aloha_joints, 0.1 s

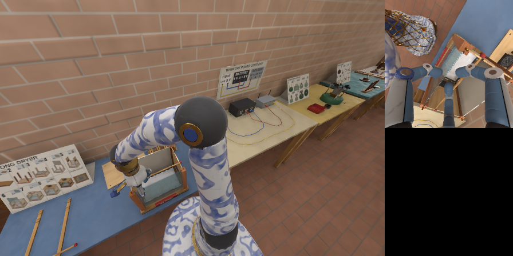R joints 7 14 45 125 -15 46 47, 356 197 1017, 2 0 -100, 100 2 2, 28, tips 0 -22 133, 19 11 133, -19 11 133. Torso joints 585. Base. Camera 14 112 1616, 66 -35 -67, -47 -88 0
[0.120, 0.244, 0.793, 2.174, -0.262, 0.795, 0.819, 0.20, 0.000, -0.022, 0.133, 0.019, 0.011, 0.133, -0.019, 0.011, 0.133, 0.585, 0.000, 0.000, 0.000]

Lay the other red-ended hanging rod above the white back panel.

[-0.035, 0.259, 0.815, 2.162, -0.274, 0.814, 1.007, 0.20, 0.000, -0.022, 0.133, 0.019, 0.011, 0.133, -0.020, 0.011, 0.133, 0.585, 0.000, 0.000, 0.000]
